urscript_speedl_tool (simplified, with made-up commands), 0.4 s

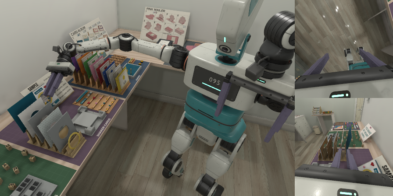R -435 579 739, -21 46 -86, -93 18 32, 20. L 278 385 388, 0 100 0, -76 0 65, 128. Base. Camera 1603, 3 62 78, 100 -4 0

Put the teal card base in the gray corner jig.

right: speedl(in_tool([0.017, 0.047, 0.035, 0.07, 0.45, 0.05]), a=5)
right: rq_move(215)
left: speedl(in_tool([0.000, 0.000, 0.000, 0.00, 0.00, 0.00]), a=5)
left: rq_move(0)
set_base([0.000, 0.000, 0.000])
